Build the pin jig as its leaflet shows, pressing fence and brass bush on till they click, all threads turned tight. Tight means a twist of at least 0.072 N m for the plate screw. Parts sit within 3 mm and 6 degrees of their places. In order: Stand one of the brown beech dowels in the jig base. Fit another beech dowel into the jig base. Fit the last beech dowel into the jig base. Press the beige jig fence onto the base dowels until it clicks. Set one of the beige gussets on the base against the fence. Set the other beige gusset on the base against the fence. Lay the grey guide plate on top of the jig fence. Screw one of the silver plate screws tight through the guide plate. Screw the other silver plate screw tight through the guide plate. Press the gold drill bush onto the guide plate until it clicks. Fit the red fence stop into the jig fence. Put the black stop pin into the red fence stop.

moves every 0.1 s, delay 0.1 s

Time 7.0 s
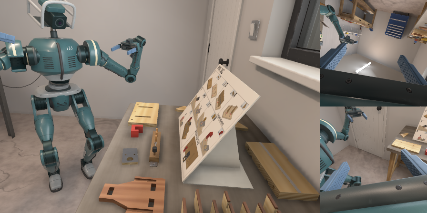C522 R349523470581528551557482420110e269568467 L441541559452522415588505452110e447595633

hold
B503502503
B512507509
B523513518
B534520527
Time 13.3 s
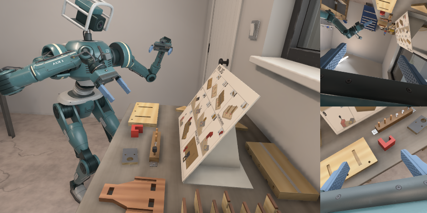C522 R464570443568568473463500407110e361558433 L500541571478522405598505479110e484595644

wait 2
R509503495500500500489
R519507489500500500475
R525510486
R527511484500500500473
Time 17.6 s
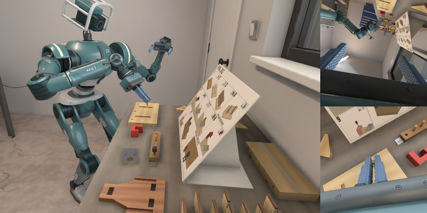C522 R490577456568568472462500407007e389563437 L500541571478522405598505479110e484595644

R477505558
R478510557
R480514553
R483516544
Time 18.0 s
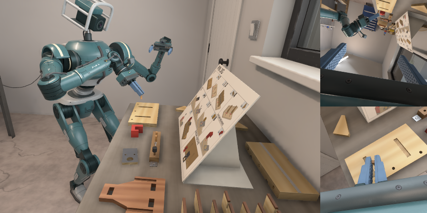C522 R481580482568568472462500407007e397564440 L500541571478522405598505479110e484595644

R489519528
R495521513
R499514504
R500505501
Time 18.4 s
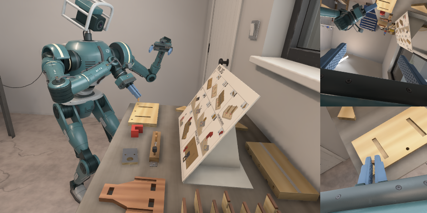C522 R477588492568568472462500407007e403568444 L500541571478522405598505479110e484595644

hold
hold
R500504499502501503500
R499507499504501505500
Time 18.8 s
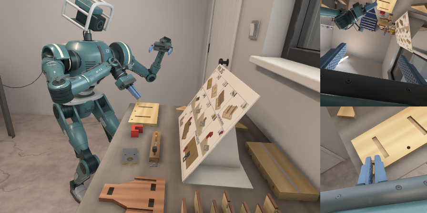C522 R477588492567569473462500407007e403569445 L500541571478522405598505479110e484595644

R500508499
R500508499
R500508500500500501500
R499508500
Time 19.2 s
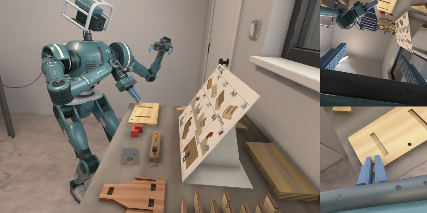C522 R477591492564572474461502408007e402570445 L499541571478522405598505479110e484595644

R500509500
hold
hold
R500508499
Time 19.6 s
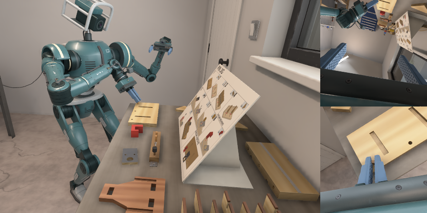C522 R477593492564572475461502408007e402570445 L499541571478522405598505479110e484595644

R500511499
R500516499501500502500
R500517499501500503500
R500514499500500503500
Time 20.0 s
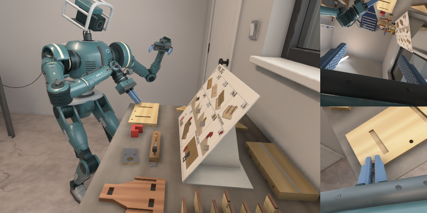C522 R477595492565572475461502408007e401572445 L499541571478522405598505479110e484595644

hold
hold
R500507500501500502500
R501502500501500501511
R501501500
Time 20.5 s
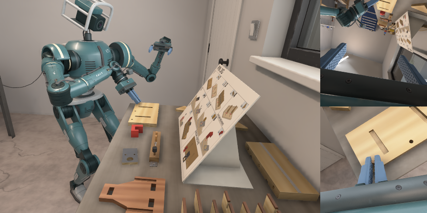C522 R477595492565572474461502408007e401572445 L499541571478522405598505479110e484595644

R501499500
hold
hold
hold
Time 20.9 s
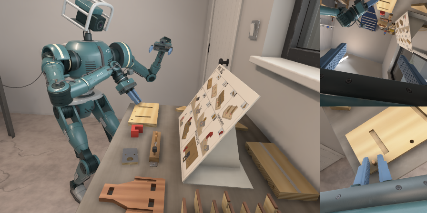C522 R477595492564572475461502408018e402571445 L500541571478522405598505479110e484595644

R500488498
R502476493
R508474477499501500500
R514478460499503500500
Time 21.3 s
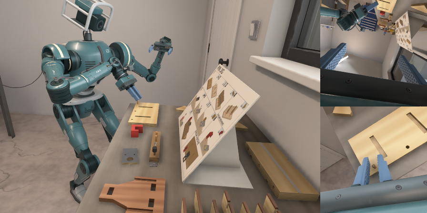C522 R479587487564572474461502408018e401567443 L500541571478522405598505479110e484595644

R518482449499504499500
R520485444499503499500
R521488441499503499500
R521492441499504499500
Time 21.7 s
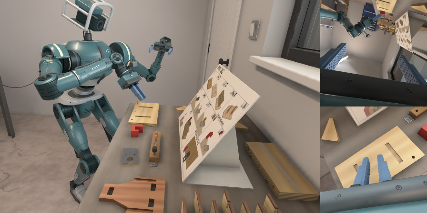C522 R485580467563572471457501410018e394563439 L500541571478522405598505479110e484595644

R520498441499504499500
R520502441499504499500
R521506441499504498500
R521510442499503498500
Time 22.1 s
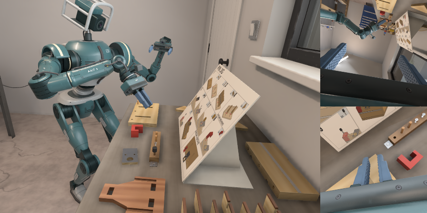C522 R493580440562571466451501413018e390562437 L500541571478522405598505479110e484595644

R519515445498503499500
R518517450498503499500
R515515460499503499500
R510512472
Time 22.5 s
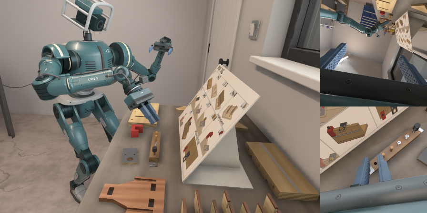C522 R501586416562569462447500415018e393563439 L500541571478522405598505479110e484595644

R506507486
hold
hold
hold
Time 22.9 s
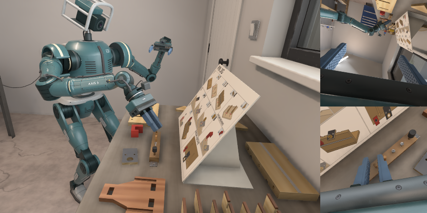C522 R503588411562569461447500415018e395564440 L500541571478522405598505479110e484595644

hold
hold
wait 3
R499507500
R499513500
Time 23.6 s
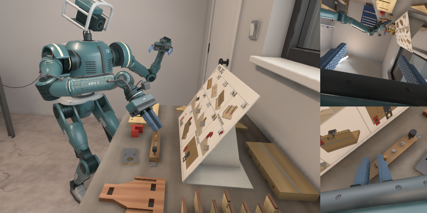C522 R503589411562568461447500415018e395564440 L500541571478522405598505479110e484595644

R499515500
R500513500
R500508500
hold
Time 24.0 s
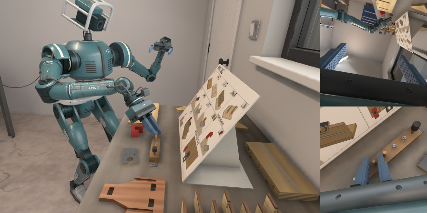C522 R502594411562569461447500415018e394567440 L500541571478522405598505479110e484595644

hold
R500500500500501500482
hold
hold
hold
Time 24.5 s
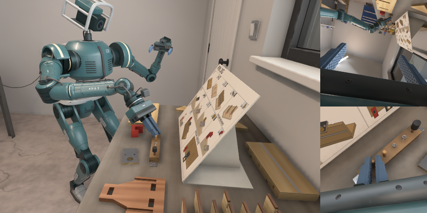C522 R502594411561569461446500416007e394567440 L500541571478522405598505479110e484595644

hold
hold
R499488503
R496476508
R489470524
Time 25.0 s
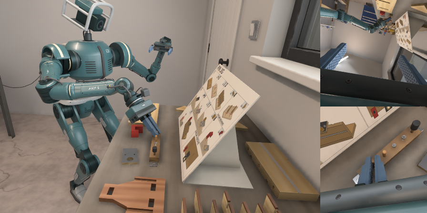C522 R502593411561569461446500416007e394566440 L500541571478522405598506479110e484595644

R482471539
R477476546
R474481551
R473488554
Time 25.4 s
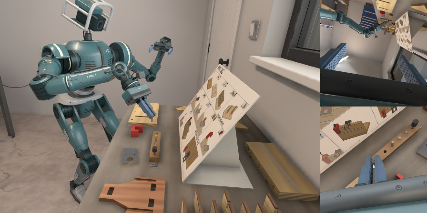C522 R496581426562568461446500416006e390563437 L500541571478522405598505479110e484595644

R473494554
R473502555
R473509555
R475515550
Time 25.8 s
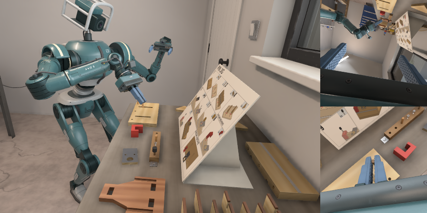C522 R485577450562568461446500416006e388562437 L500541571478522405598505479110e484595644

R479518542
R487521527
R494522512
R498515503
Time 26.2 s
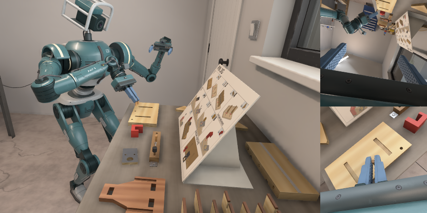C522 R477585468561568461446500416006e391566439 L500541571478522405598505479110e484595644

hold
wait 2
R500500500
hold
R500505500501501502500
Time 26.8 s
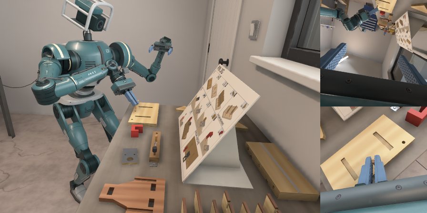C522 R476589469561569461446500416006e391568439 L500541571478522405598505479110e484595644

R500510500501501503500
R500512499501500503500
R499511500
R499509500500500502500
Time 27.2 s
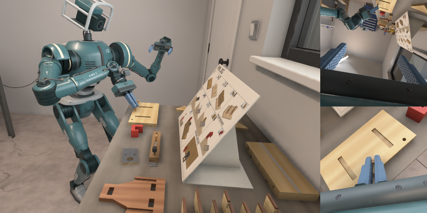C522 R476592469559571461445500416006e391569439 L499541571478522405598505479110e484595644

hold
hold
R500505499501500501500
hold
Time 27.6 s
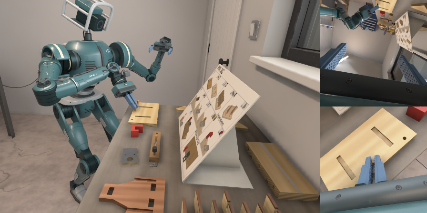C522 R476593469558571461445499416006e391570439 L499541571478522405598505479110e484595644

hold
R500508499
R500513499
R500516499501500502500
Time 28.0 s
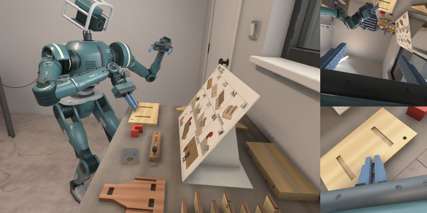C522 R476593469559571461445499416006e391570439 L499541571478522405598505479110e484595644

R499518499
R499515499
hold
hold
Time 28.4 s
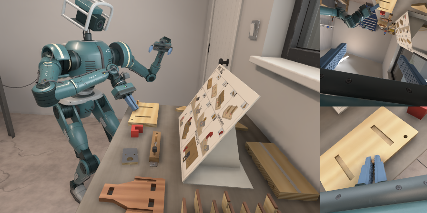C522 R476595469559570461445500416006e390571439 L499541571478522405598505479110e484595644

R500508499501500503500
R500502500501500501511
R500501500
R501499500
hold
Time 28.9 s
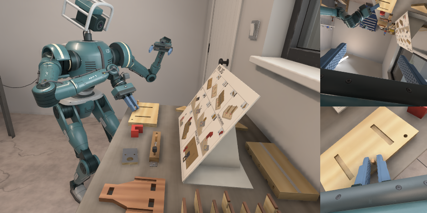C522 R476595469559571461445500416017e390571439 L500541571478522405598505479110e484595644

hold
hold
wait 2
R500499499
hold
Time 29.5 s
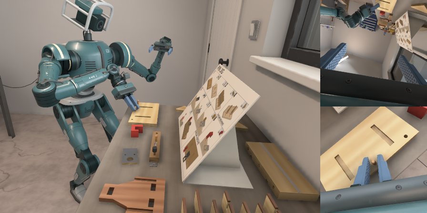C522 R476595469559571462445500416017e390571439 L500541571478522405598505479110e484595644

hold
hold
R501488498
R503476494
R509473479500502500500
